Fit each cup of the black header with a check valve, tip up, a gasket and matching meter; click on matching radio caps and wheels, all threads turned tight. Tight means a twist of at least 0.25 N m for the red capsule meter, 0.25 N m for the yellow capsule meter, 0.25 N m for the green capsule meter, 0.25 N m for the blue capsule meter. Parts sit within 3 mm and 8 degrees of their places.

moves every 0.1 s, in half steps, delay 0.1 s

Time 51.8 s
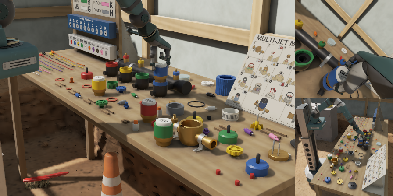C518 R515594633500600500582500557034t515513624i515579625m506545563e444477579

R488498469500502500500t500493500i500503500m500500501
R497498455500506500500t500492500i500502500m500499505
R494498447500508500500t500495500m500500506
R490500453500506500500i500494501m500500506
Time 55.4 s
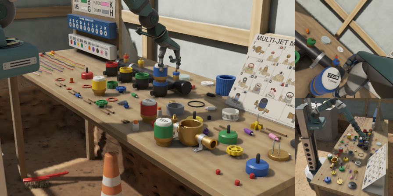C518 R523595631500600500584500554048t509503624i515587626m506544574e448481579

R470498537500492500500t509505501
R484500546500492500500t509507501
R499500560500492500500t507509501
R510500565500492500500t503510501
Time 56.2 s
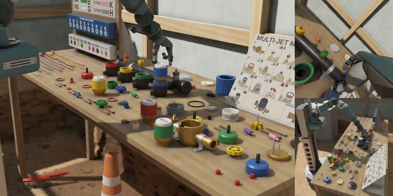C518 R518595647500600499579501562041t519510625i515588626m506544574e445484586

R496500498
R472500471500502500500t499498500
R445500444
R429498433
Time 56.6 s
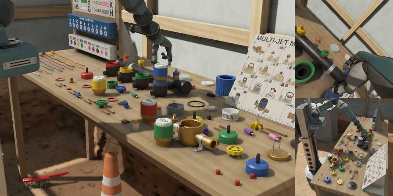C518 R517595646500600499579500562044t516507625i515588626m506544574e444482585

R436500442500502500500
R477500468
R521502488498504501500
R545502487498506501500
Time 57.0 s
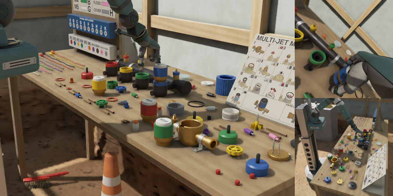C518 R505594634501600500579499561046t515506625i516590625m506544574e440473580

R547500473500510500500i498499500
R534500458500510500500i497497500
R520502449500510500500i497494500
R501502447500508500500i498491500
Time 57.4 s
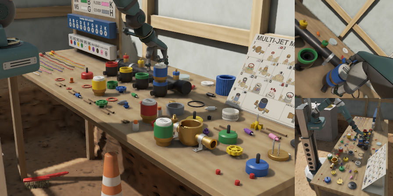C518 R512595632500600500582500557048t515506625i517594625m506544574e443475578

R494500455500508500500i500489501
R518500487i501489501
R552500527i502490501
R572502549i501496500
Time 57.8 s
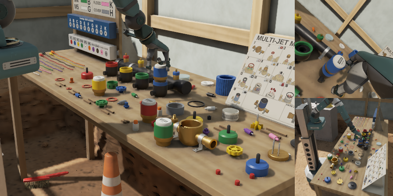C518 R514595623500600500585500552045t515506625i514587625m506544574e444474575

R568502550500498500500i501503500
R527498530i501505500
R482498513500496500500t501502500
R458498513500494500500t505504500i500502500
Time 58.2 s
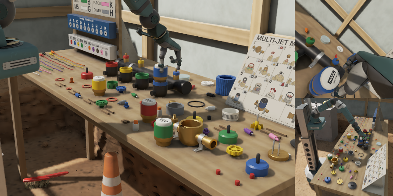C518 R525595631500600500585500553048t511502624i515586625m506544574e449482579

R456498524500492500500t508504500
R470498537502492499500
R484498546502492499500t508507501
R501498549t506509501
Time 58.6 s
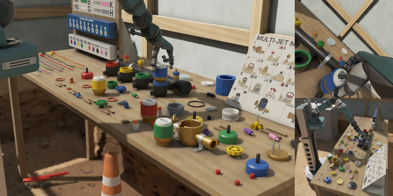C518 R517595635500600499582500558051t514500624i515588625m506544574e445479581

R509498543500496500500t503511501
R483500510t499511500
R447500474500498500500t497509500
R426498452t496504500
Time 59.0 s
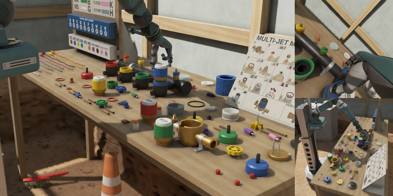C518 R516595643500600500580500561043t520507625i515588625m506544574e445481584

R432498450t497497500
R476502470500502500500t497495500
R522502489498504501500t498495500
R543502488498506501500t499497500
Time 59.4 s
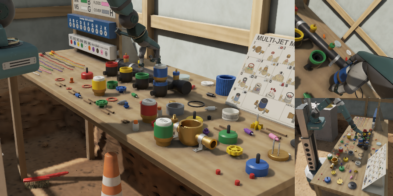C518 R505595634501600500580499561043t516508624i516590625m506544574e440474580

R544502473498508501500
R534502458500510500500i498497500
R520502449500510500500i498494500
R503502446500510500500i498491501
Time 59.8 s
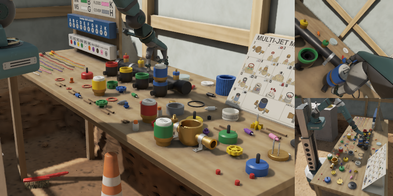C518 R512595631501600500582500557048t515506624i516595625m506544574e443475579

R493500453i499489501
R516500488498504501500i500489501
R550502525i501490501
R574502548i501495500
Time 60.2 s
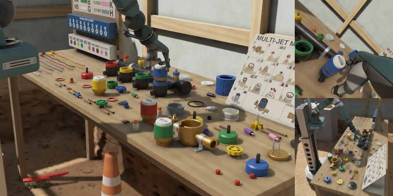C518 R514595623500600500585500553045t515506624i513587625m506544574e444474576

R568502550500500500500i501502500
R525498531502498499500i501505500
R479498512500496497500i501505500
R458498513500494497500t505505501
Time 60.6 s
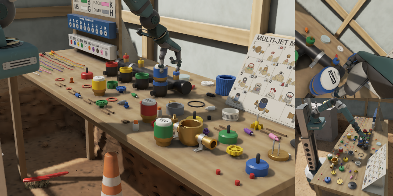C518 R525596631499600499585501553048t510501624i515585626m506544574e449482579

R458498523500494500500t508504501
R470500537500492500500t509505501i500501500
R482500547500492500500t508507501
R499500560500492500500t506509501
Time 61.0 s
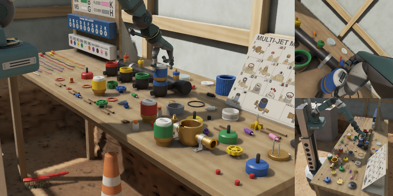C518 R517596635500600499582500558051t513500624i515588626m506544574e446480581

R510500565500494500500t503511501
R508500546502496499500t500510500
Rt498504500
R498498504t496497500
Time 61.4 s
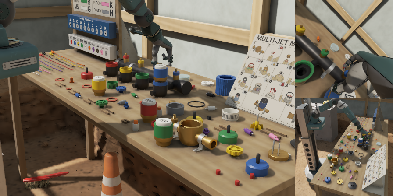C518 R518596647500600499579500562042t520509625i515588626m506544574e446484586

R498498501500500500500t496495500
hold
R500500500
R495500494
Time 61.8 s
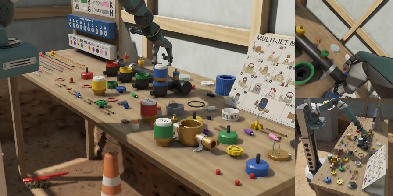C518 R518596647500600500579500562045t516506625i515588626m506544574e446484586

R472500468
R446500443500502500500
R430498434
R435500444
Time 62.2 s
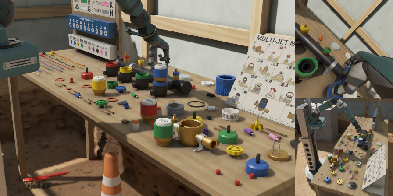C518 R514596643500600500579500562045t515506625i515588626m506544574e443479583

R475502469498502501500
R522502489498504501500
R545502487498508501500i499498500
R547502473500510500500
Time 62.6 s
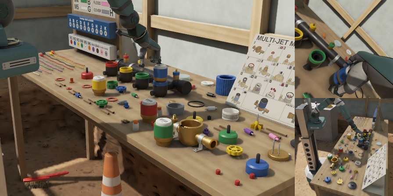C518 R506596634501600500580500560046t515506625i517589626m506544574e441475581

R536500457500510500500
R523500446500510500500i497495500
R506500434500512500500i497492500
R496500434498510501500i497489501
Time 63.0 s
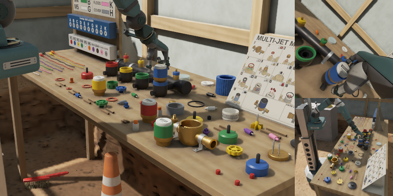C518 R513596628501600500583499556049t515505625i516596625m506544574e444475578

R512500476i499488501
R537502527498498501500i500494500
R537504547495486496500i501501500
R515502538489476491500i501504500
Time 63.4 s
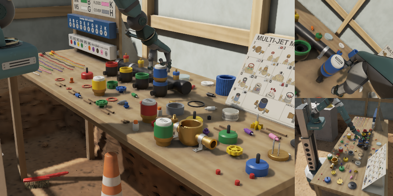C518 R516596623500600500585500553043t515505625i514584625m506544574e445476576

R491498531487470489500i501504500
R481498531486470488500
R481500528488470487500
R487500519488472487500
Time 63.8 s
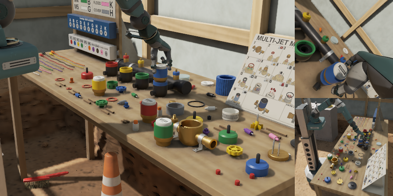C518 R516596630508599492573500568045t515505625i515588625m506544574e445478579

R491500509
R497500502498494497500
hold
hold
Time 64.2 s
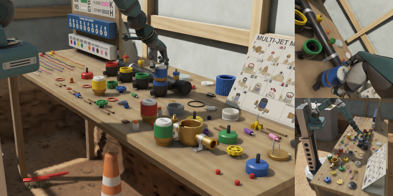C518 R515596633515598488564500577045t515505625i515588625m506544574e444478581

Rt500503500i500495500
hold
Rt500503500i500495500
Rt500503500i500495500
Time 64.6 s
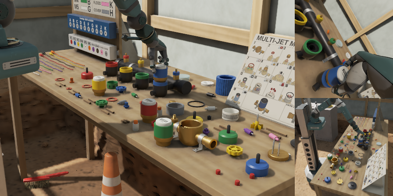C518 R515596633515598488564500577041t515508625i515583625m506544574e444478581

Rt500503500i500495500
Ri500499500
Rt500503500
Rt500503500i500501500
Rt500503500
Rt500499500i500499500
Rt501512499i502485499m500500498
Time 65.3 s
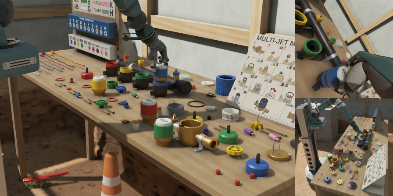C518 R515596633515598488564500577036t515511625i515582625m506544574e444478581

Rt502526495i503472495m500500497
Rt503537491i504463490m500500497
R500500500504506505500i504465490m500500497
R500500500506514508500t503537490i505462489m500500497
R502500499509516509500m500500497
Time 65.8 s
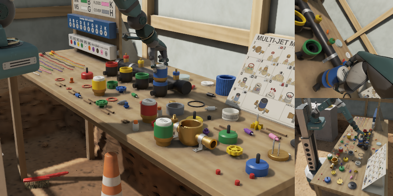C518 R515596633513598489566500575033t514514625i515579625m506544570e444478581

R502500499509516509500m500500497
R500500497509516509500
R500500497509518509500t507538489m500500497
R500500497509518509500
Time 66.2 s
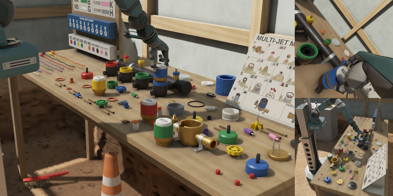C518 R515596633507599493574499568032t512514624i518579626m506544567e444478580

R500500497509518509500t510537489m500500497
R502500496509516509500
R502500496509518509500t513537489m500501498
R502500496509518509500
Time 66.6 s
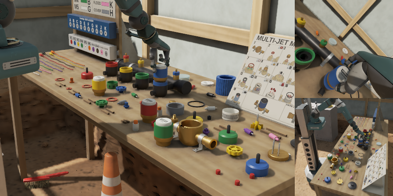C518 R515596633501600500582499557032t509515624i519579626m506544564e445478580

R502500496510516507500t514537489
R500500497506514505500
R500500497505510504500t516537489i500463488
R500500497505508504500
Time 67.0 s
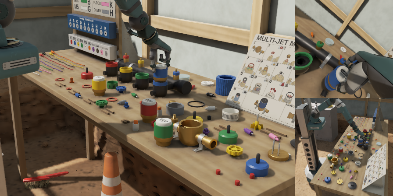C518 R515596633497600506587500549032t508515624i519579626m506545563e445478580

R500500497504508502500t516537489
R502500496502508503500
R502500496504508505500t518538489i503464489
R502500496505508504500
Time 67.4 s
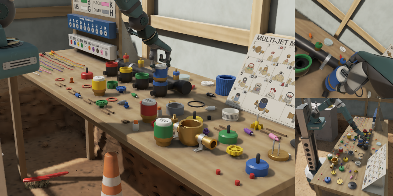C518 R515596633496600508589500546032t509515624i516579625m506545563e445478580

R500500500499498498500t520538489
hold
hold
R500500497501504502500
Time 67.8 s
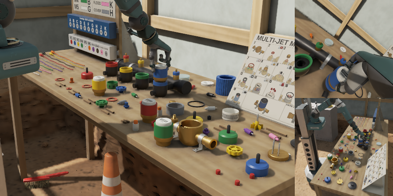C518 R515596634496600507588500548033t510514624i513579625m506545563e445478580

hold
Rt515528495i503475495
R502498496t505508500i501492500
R502496496500502500500t500499500i500501500
R502486496496496498500t500497500i500503500
R502472496492490496500t500494500i500505500m500500501
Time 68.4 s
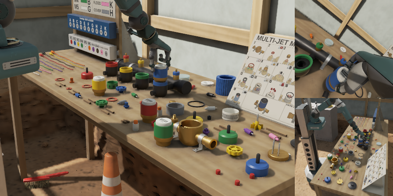C518 R514596634496600507588500548036t510513624i513581625m506545563e445478580

R500450497491486494500t503488500i501511500m500499505
R499436491492488496500t504492500i501508500m500500506
R493426470493496497500t504497500i501502500m500500506
R486436443497504500500t503501500i501498500m500500506
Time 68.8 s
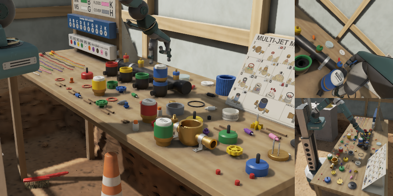C518 R514585632499600501584500555049t513503624i514591625m506544568e441473577

R477478418500510500500t502502500m500499505
R475524404500514500500
R476552402498514501500
R477560403498514501500m500500501
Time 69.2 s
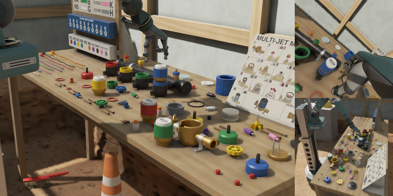C518 R510583615500600501587500549046t515505624i515589625m506543574e436464569

R476562402498516501500
R476560406500516500500
R480554418500514500500
R484544433500512500500
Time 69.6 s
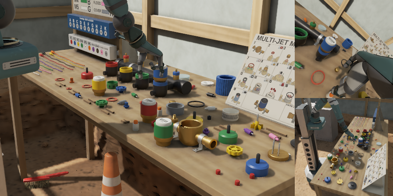C518 R505594599499600501592500540046t515505624i515589625m506543574e440465565

R489530451498510501500
R494518467
R498508484
hold
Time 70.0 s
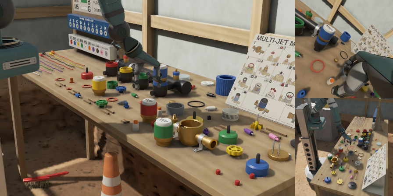C518 R502601588499600501594501534046t515505624i515589625m506543574e444467562

hold
R500502500t500502500
R500508500t500512500i500489500
R502516499499498498500t500512500
R503522500t500511500i500489500
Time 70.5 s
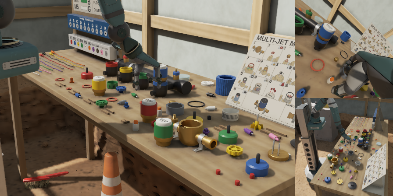C518 R502602588499600501594501534042t515508624i515586626m506543574e444468562

R503524500t500509500i500488500
R503520500t500509500i500487500
R502520499t500508500i500489500
R502520499t500509500
